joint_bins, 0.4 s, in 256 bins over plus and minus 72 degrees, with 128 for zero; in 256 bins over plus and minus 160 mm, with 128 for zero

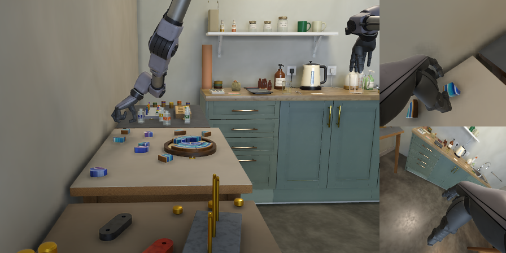R joints -32 43 136 16 -63 34, 344 -355 302, 0 0 -100, 100 0 0, 96, tips 15 -12 123, 26 105 124, 5 106 125, -16 106 122, -40 102 103. L joints 2 27 49 -10 -62 109, 292 635 47, 0 0 -100, 29 -96 0, 23, tips 15 -20 108, 23 -73 110, 5 -43 74, -11 -40 66, -27 -38 60. Torso joints 742. Base. Camera -1265 -18 375, 96 21 -20, 22 -98 0

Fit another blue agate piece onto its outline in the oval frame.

129 126 128 128 127 126 255 128 128 128 128 128 128 128 128 128 128 128 128 128 128 128 128 128 128 128 128 128 62 128 128 128 128 128 128 128 128 128 128 128 128 128 128 128 128 128 128 128
